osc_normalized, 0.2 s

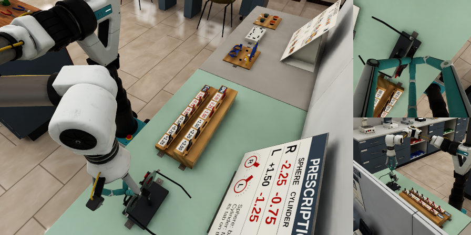R 539 -448 1024, 3 0 -100, -100 1 -3, 1, tips 0 -9 199, 5 3 199, -4 3 199. Base. Camera 732 -533 1542, -31 55 -78, 85 52 3

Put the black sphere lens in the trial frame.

[0.025, 0.001, -0.013, -0.002, 0.008, 0.000, 1.00, 0.000, 0.000, 0.000, 0.000, 0.000, 0.000, 0.000, 0.000, 0.000, 0.000, 0.000, 0.000]
